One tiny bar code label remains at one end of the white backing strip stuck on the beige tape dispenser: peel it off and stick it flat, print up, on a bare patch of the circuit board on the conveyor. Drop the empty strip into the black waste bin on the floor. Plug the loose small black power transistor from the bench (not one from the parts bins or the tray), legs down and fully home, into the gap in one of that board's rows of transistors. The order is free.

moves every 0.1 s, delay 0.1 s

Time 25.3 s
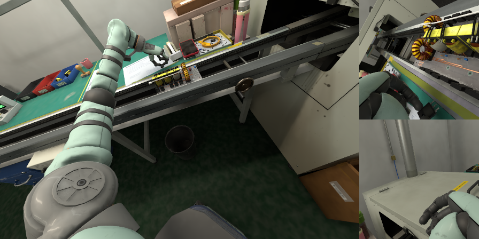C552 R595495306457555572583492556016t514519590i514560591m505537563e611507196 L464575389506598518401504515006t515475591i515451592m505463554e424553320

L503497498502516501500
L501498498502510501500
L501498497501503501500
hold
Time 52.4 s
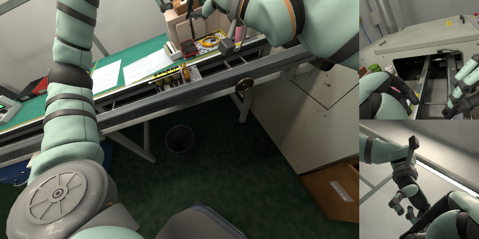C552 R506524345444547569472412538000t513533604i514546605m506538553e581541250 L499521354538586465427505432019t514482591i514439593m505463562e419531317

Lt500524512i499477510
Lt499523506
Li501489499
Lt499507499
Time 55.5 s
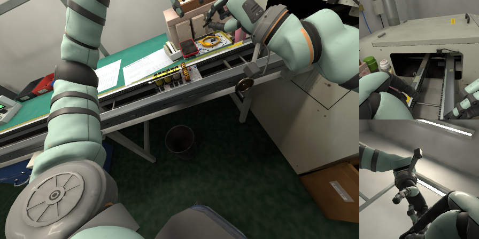C552 R519532341437530572475405517000t513533604i514546605m506538553e588550245 L508523351541581459432497427040t513498605i513426605m505463562e423531319

R543519475517494502500 L523501489491494499500t500487500i500512500
R545514473516495502500 L523500489491494500500t500487500i500512500
R545509470516496501500 L523500488491494500500t500490500i500511500
R544504468516498499500 L522500488491494500500t500491500i500505500
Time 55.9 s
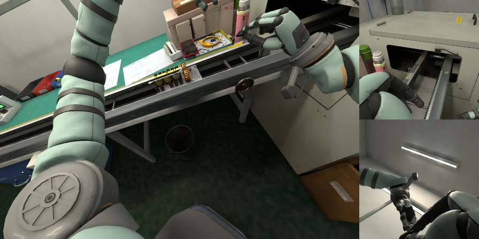C552 R538539331432510572477403491000t513533604i514546605m506538553e598559235 L518523346545575451439486422019t513484605i513440605m505463562e429531321

R541499467517499498500 L520499488491494500500t500497500i500504500
R535494469518499498500 L519499488491494500500t500496500
R527491473519500498500 L517499488491495500500t500498499i500503499
R518489480520501498500 L515498488490495501500t500495499i501506499m500500498
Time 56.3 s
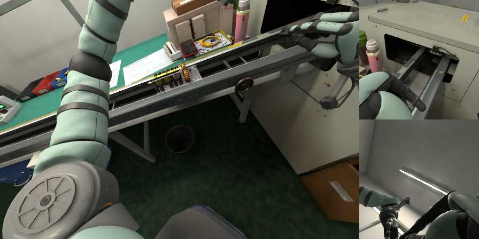C552 R554539317431493572474409467000t513533604i514546605m506538553e605563225 L527524342550568446446475419011t513478605i513445605m506463562e434530323

R510489486519502498500 L514498488490494501500t500499500i500501500m500500501
R503490490519502498500 L513498488491494500500t500496499i500503499m500500499
R499491493519502498500 L513498487491494500500t500500501i500497501m500500501
R496491497519502499500 L512498487491494500500
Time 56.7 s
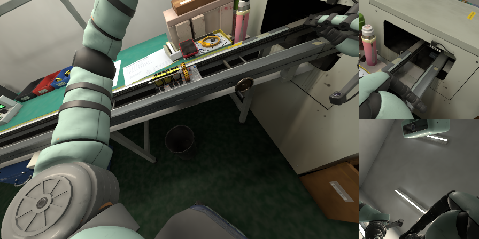C552 R558534312433473569469426441000t513533604i514546605m506538553e604566225 L535523336555559440455461420006t513474604i513449604m506463561e439528323

R493492500519502499500 L510498488491494500500i500497501
R490493502519503499500 L509498488491494501500t500501500
R489494503518502499500 L509498487491494501500
R494496502511501500500 L509497487491495500500
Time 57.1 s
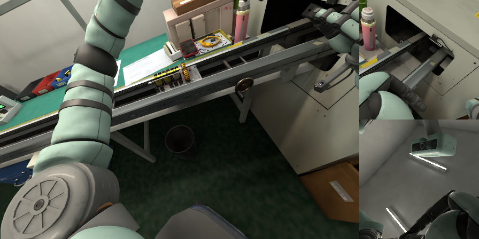C552 R555531313434455560466446423000t513533604i514546605m506538553e597567233 L539523331560551438463449423008t513476605i513446605m506463562e441527323

L509498488491495500500
R499497498 L511501486
L512504485499499500500
L511506485
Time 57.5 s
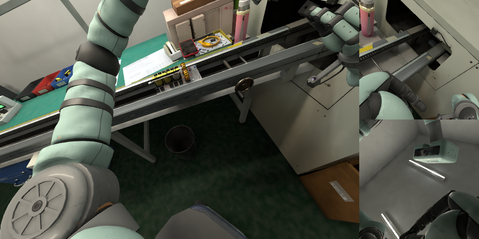C552 R554531313435453559466448422000t513533604i514546605m506538553e596567234 L544524325563546437466443425009t513476605i513446605m506463562e444527323

R500499498 L509505487
L505502492
L501500497500500500500
hold
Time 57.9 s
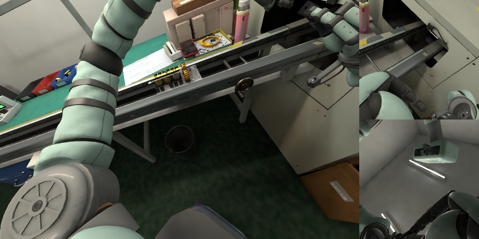C552 R554531313435453559466448422000t513533604i514546605m506538553e596567234 L547526322563546437467443425009t513476605i513446605m506463562e445527324

hold
hold
L504500494
L508503489501500501500
L508503489
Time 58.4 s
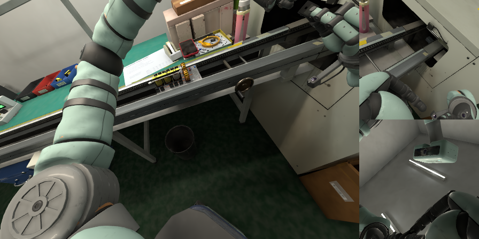C552 R554531313435453559466448422000t513533604i514546605m506538553e596567234 L547526321563546437467443425009t513476605i513446605m506463562e446527324

L506501492
L504501494
L503501494
hold
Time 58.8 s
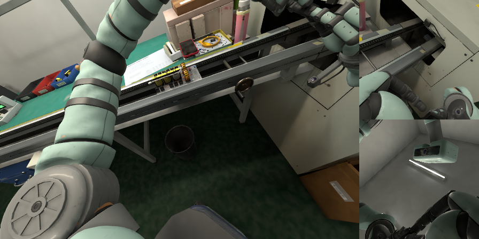C552 R554531313435453559466448422000t513533604i514546605m506538553e596567234 L550528318562547437467443425009t513476605i513446605m506463562e448528324

hold
hold
L500498499t500494500i500505500
hold
Lt500494500i500506500
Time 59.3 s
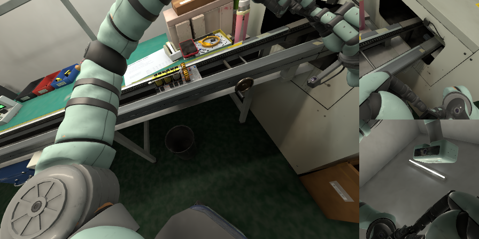C552 R554531313435453559466448422000t513533604i514546605m506538553e596567234 L551528317562547437467443425005t513474605i513448606m506463562e448528324

Lt500495500i501506500
Lt500495500i501506500
Lt500495500i501506500
Lt500498499i500504499
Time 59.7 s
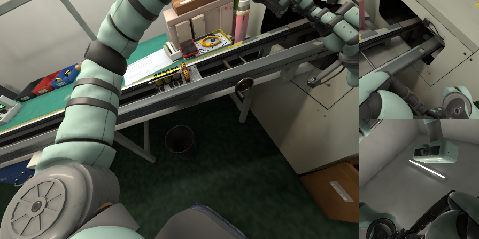C552 R554531313435453559466448422000t513533604i514546605m506538553e596567234 L551528317562547437467443425000t513468605i514453606m506463562e448528324

Lt500494497i501507497m500500499
Lt501489496i502510496m500500497
Lt501488496i501508497
Li501507497m500500497
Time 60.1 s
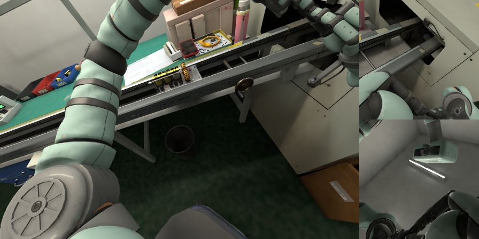C552 R554531313435453559466448422000t513533604i514546605m506538553e596567234 L551528317562547437467443425000t513469605i514457605m506463560e448528324

Lt501489496m500500497
Li501506497
hold
Li501506497m500500497
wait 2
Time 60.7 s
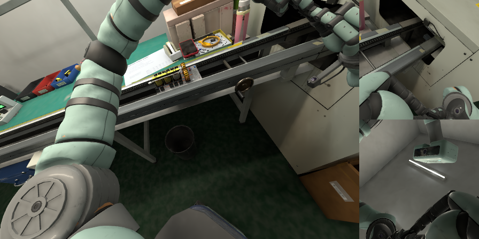C552 R554531313435453559466448422000t513533604i514546605m506538553e596567234 L551528317562547437467443425000t513469605i514457605m506463556e448528324

Rt501503499i501496499 Lt502489496i501506497m500500498
Rt500499500i500499500
Ri500501500
Rt500498500i500501500
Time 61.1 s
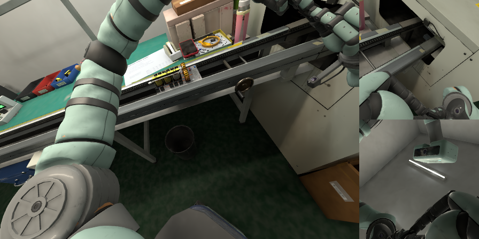C552 R554531313435453559466448422000t513532604i514547606m506538553e596567234 L551528317562547437467443425000t513469605i514457605m506463553e448528324

Rt500498500i500502500
Rt500497500i499503500
Rt500494500i499507499m500498503
Rt500494500i499507499m500499503
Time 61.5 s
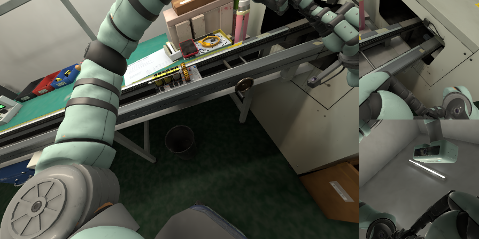C552 R554531313435453559466448422003t513529604i513551605m506538553e596567234 L551528317562547437467443425000t513469605i514457605m506463553e448528324

Ri500504500m500499506
hold
Rm500500503
Rm500500502
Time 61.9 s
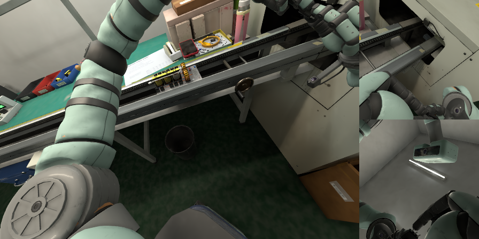C552 R554531313435453559466448422009t513525604i513555605m506537559e596567234 L551528317562547437467443425000t513469605i514457605m506463553e448528324

Rm500500502
hold
R502500495m500500502
R508504490
R515508485
R520512480
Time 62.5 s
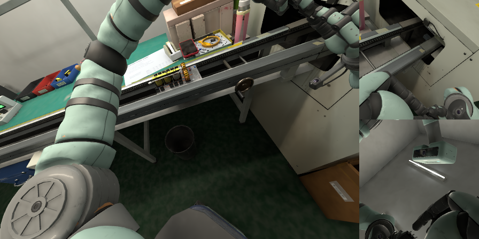C552 R556532311435453560466448422009t513524604i513555605m506536561e598568232 L551528317562547437467443425000t513469605i514457605m506463553e448528324

R517511483
R508504491
hold
hold
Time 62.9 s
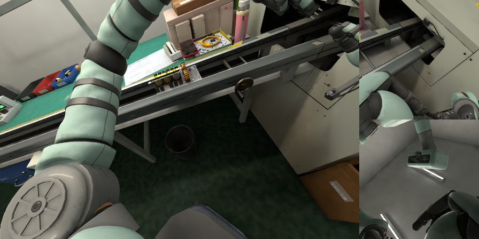C552 R562536306435453560466448422009t513524604i513555605m506536562e601571226 L551528317562547437467443425000t513469605i514457605m506463553e448528324

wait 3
R499498499
hold
hold
L481504502506505500500
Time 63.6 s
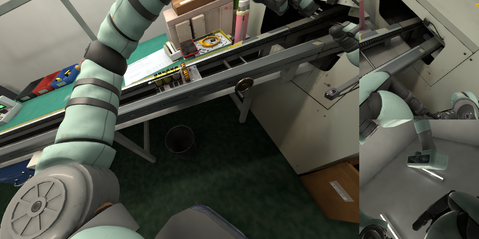C552 R562536306435453559466448422009t513524604i513555605m506536562e601571226 L551528317562547437467443425000t513469605i514457605m506463553e448528324

L463510506512510499500
R498498499 L454512508514510498500
L453510509515509498500
L452508510515507499500
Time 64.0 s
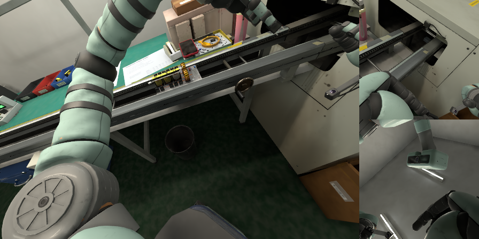C552 R562536306435453559466448422009t513524604i513555605m506536562e601571226 L538532320557555438458455421000t513469605i514457605m506463553e435531323

L452506510515505500500
L452502511515503501500
L451499513515500501500
L452497515513496502500
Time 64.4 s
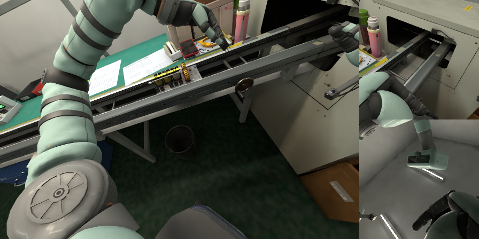C552 R562536306435453559466448422009t513524604i513555605m506536562e601571226 L517536325553567448452474416000t513469605i514457605m506463553e414530315

L454494515512492504500
L458493514511489506500
L463493514509487508500
L469494513506486509500t503488496i501505497m500499499
